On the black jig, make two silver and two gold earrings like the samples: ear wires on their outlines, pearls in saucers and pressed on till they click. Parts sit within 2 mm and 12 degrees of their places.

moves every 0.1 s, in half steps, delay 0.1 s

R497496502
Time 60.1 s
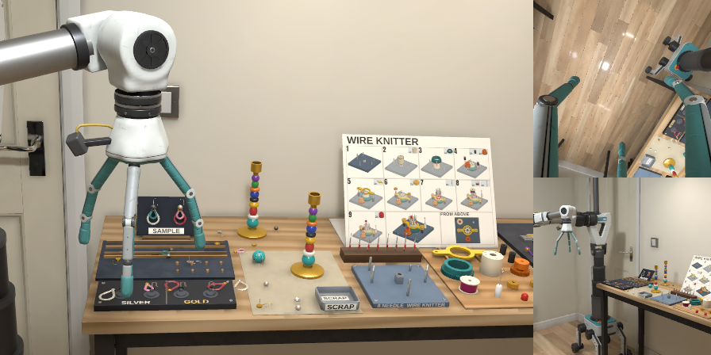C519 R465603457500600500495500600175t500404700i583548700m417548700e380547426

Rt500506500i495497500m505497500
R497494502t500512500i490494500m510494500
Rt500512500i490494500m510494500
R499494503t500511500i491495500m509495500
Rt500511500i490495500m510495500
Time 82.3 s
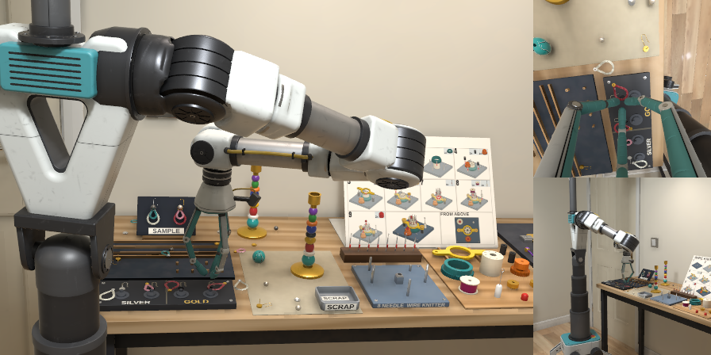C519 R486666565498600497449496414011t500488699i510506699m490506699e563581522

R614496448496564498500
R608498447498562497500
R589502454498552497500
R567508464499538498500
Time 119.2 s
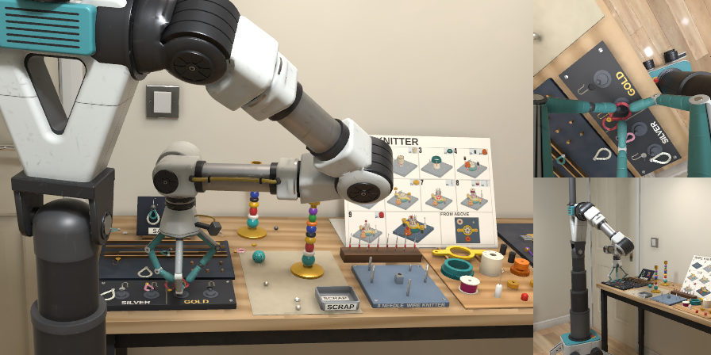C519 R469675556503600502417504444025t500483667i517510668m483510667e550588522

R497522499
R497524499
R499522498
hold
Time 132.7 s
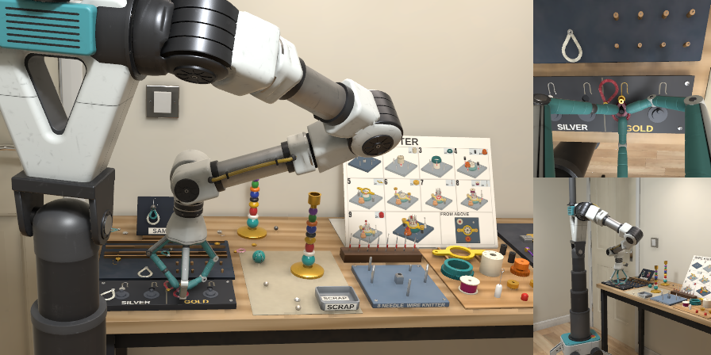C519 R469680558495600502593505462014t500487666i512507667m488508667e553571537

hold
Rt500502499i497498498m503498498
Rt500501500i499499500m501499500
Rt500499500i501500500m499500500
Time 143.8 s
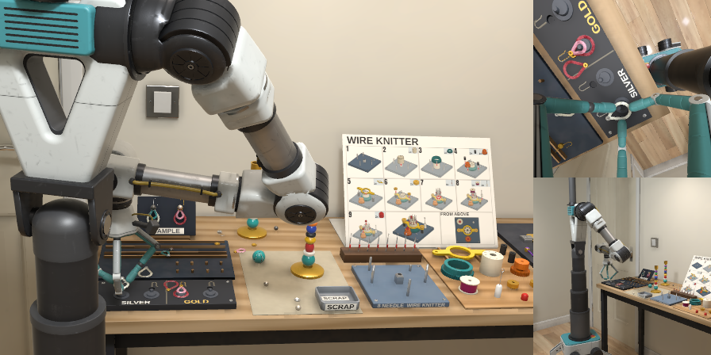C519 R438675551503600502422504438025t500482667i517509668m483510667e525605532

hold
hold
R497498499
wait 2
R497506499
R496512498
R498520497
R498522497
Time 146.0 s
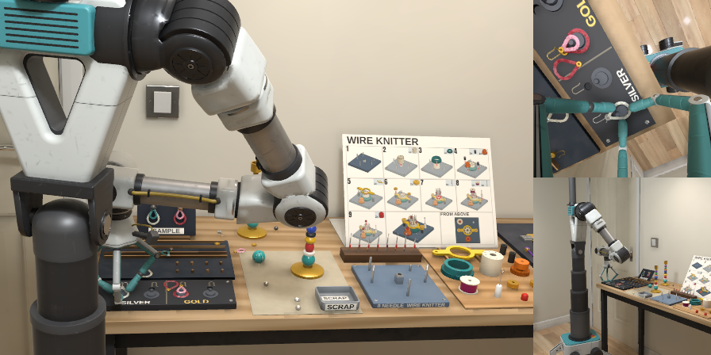C519 R438680551503600502422504438025t500481667i517510668m483510668e525606531

Rt500496500i504502500m497501500
Rt500496500
Ri501501500
R499496498
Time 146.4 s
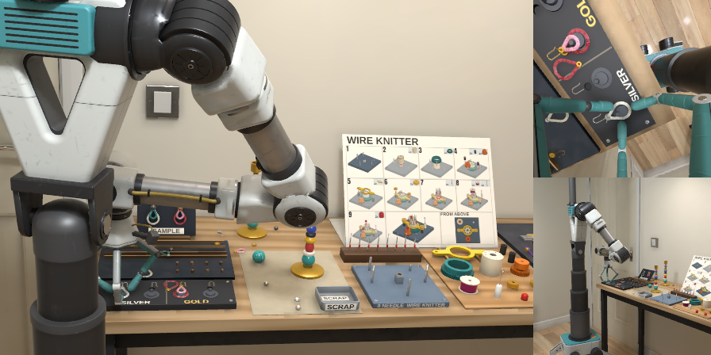C519 R438680551503600502422504438033t500477667i520511668m480511668e525606531

R499484498
R499472503500502500500t500502501i497498500m503499500
R504464523500508500500t500504501i496498500m503498500
R513466548500516500500t500501500i499499499m501499499
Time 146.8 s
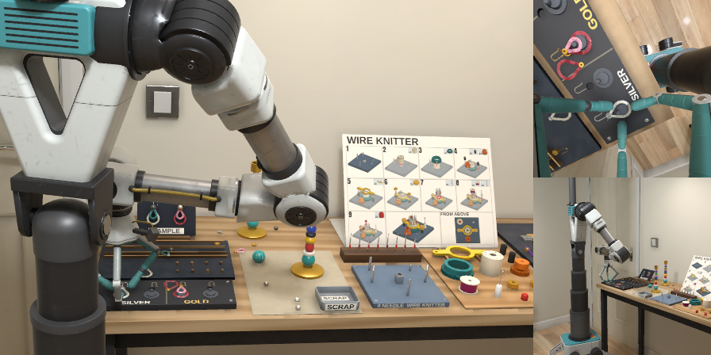C519 R438678552503600502421504438031t500478668i519511668m482511668e525605531

R524474583502528499500t500504498i496497498m505497498
R532486612502538499500t500502499i498499499m502499499
R538492631502544499500t500504499i495498499m504498499
R539496640500548500500t500500501i501501501m498501501
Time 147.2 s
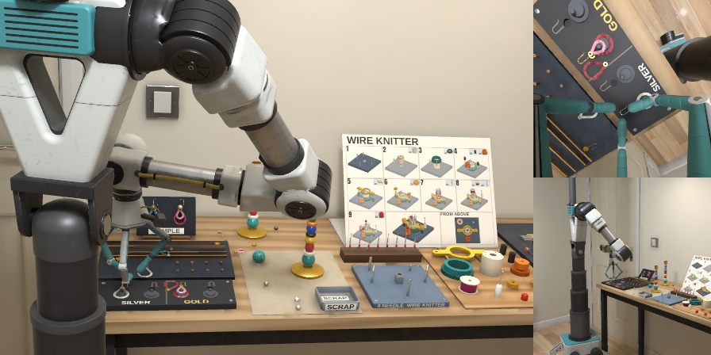C519 R442674565504600502413504451022t500482666i515509666m485508666e526603534

R540496641500548500500t500499501
R540496641500548500500
R539498635502546499500
R536498623502544499500
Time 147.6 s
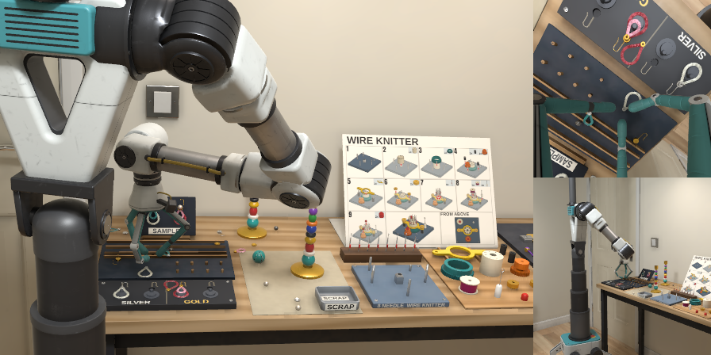C519 R449674587504600500403504475025t500481667i516509667m484509667e525600539

R528504597502534499500
R519510568502524499500
R511510538
hold
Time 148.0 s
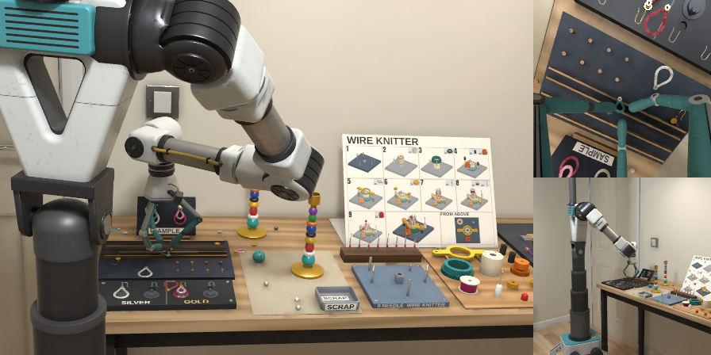C519 R453675602505600500400505493025t500481667i516509667m484509667e521598544

R500502504
hold
R497500499
hold
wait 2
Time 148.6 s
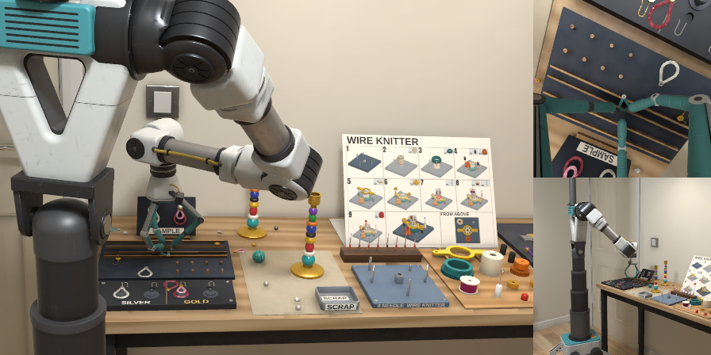C519 R454676604505600500400505494025t500481667i516509667m484509667e520598545

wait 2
R495506496
R494516494
R494524494
R495526496
R496520498
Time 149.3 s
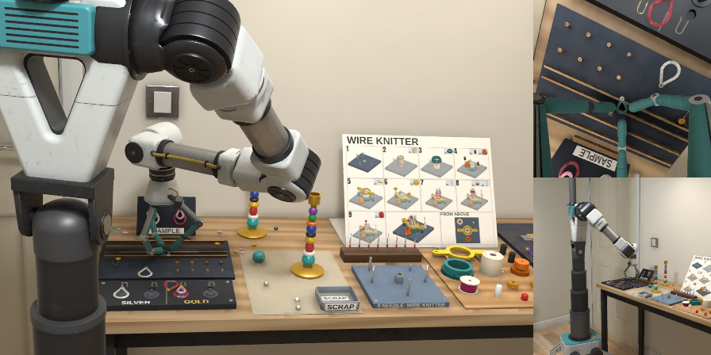C519 R453679603505600500400505494025t500481667i516509667m484509667e520599544

hold
hold
R499500498t500503500i498499501m502499501
Rt500505500i496498501m504498500
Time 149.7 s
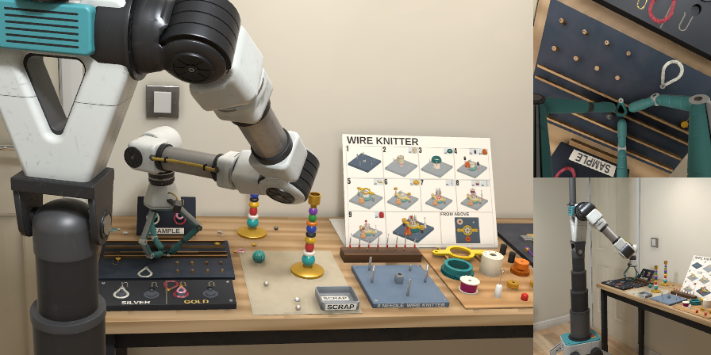C519 R453681603505600500400505494025t500481667i516509666m484509667e519600544

Rm504498500
Rt500505500i496498501m504498500
Rt500505500i496498501m500500501
Rt500501499i499499500m502499499
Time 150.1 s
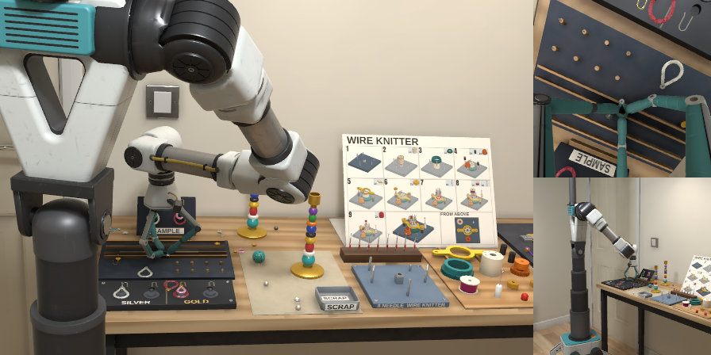C519 R453681603505600500400505494016t500487667i513507667m487508668e519600544

Rt500502498i497498498m504498497
Ri496498497m505497497
hold
Ri497498498
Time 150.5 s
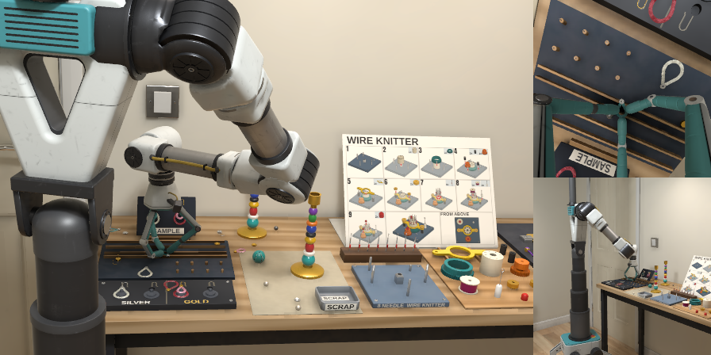C519 R453681603505600500400505494014t500488666i512507667m487507667e519600544

hold
hold
hold
hold
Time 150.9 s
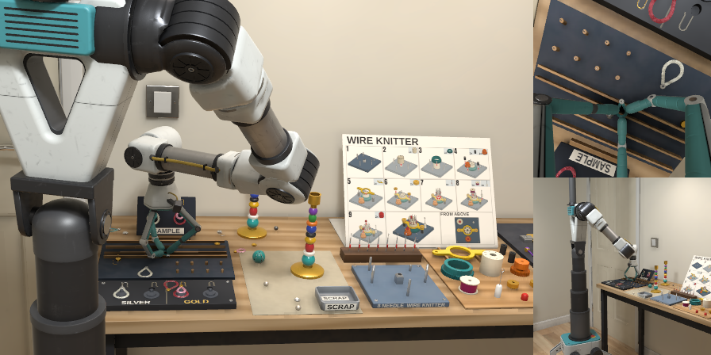C519 R453681603505600500400505494014t500488666i512507667m487507667e519600544

hold
hold
hold
hold
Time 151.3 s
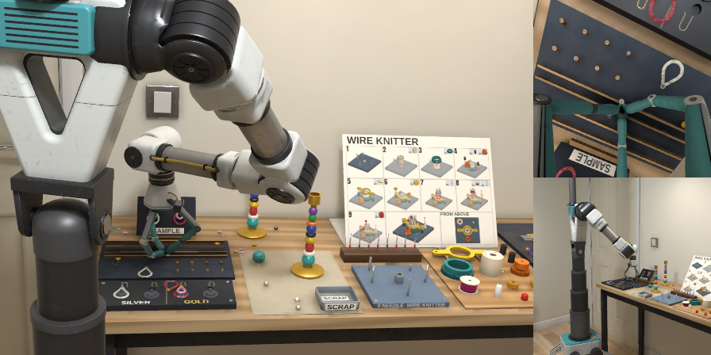C519 R453681603505600500400505494014t500488666i512507667m487507667e519600544

hold
hold
hold
hold
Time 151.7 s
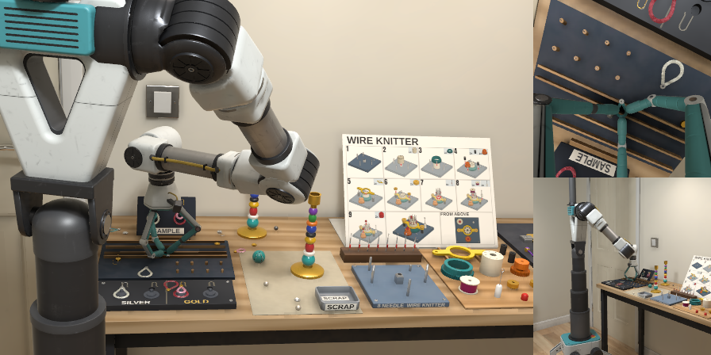C519 R453681603505600500400505494014t500488666i512507667m487507667e519600544

hold
R499488498
R498474497500498500500
R496464489500484500500
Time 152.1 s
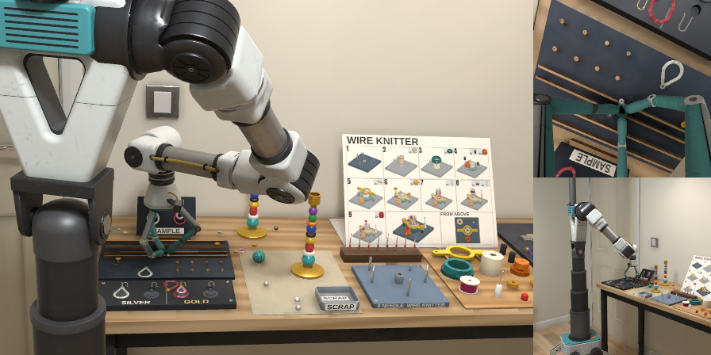C519 R453680603505600500400505494014t500488667i512507667m487507667e519600544

R492464475498464501500m503497499
R485472460498438501500
R482482446497418502500
R479490438497406502500
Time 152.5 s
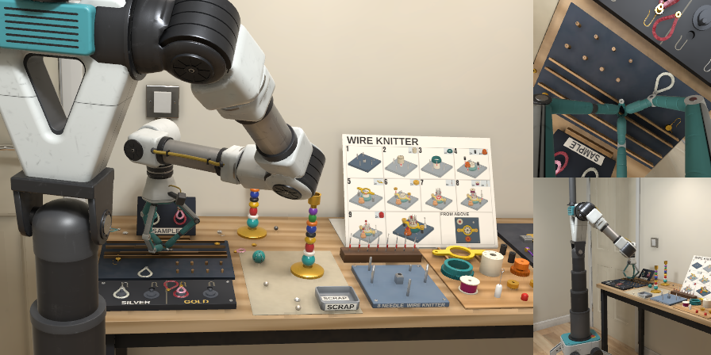C519 R452675599504600501404504473014t500487667i512507666m487506667e522597544

R479494433497400502500
R479494433498398504500
R478496432498396504500
R479494433498396504500
